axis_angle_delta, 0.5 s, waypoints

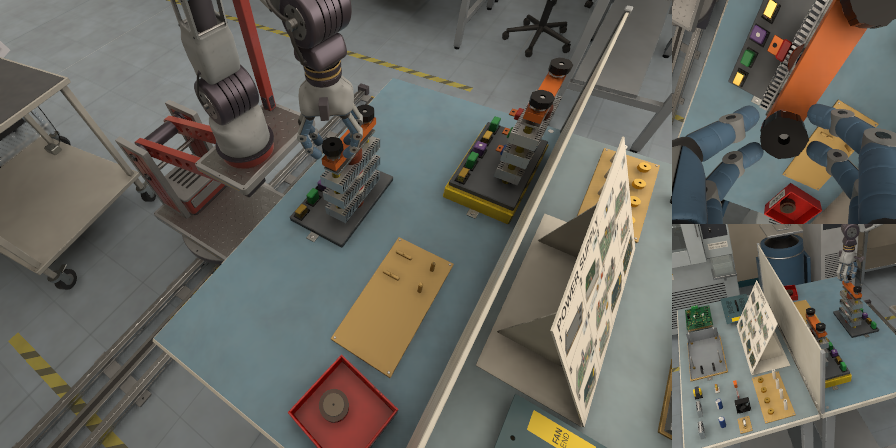R 715 -89 259, 0 0 -100, 85 52 0, 40, tips 18 -28 147, 18 28 147, -18 28 146, -18 -28 147. Camera 1057 -511 766, -37 44 -82, 83 56 -8

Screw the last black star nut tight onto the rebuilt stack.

position: 0.0 0.0 0.0; rotation: 0.00 0.00 1.00 70.7; gripper: 3.8; thumb: 0.0 0.2 0.0; index: 0.0 -0.2 0.0; middle: 0.0 -0.1 0.0; ring: 0.0 0.2 0.0
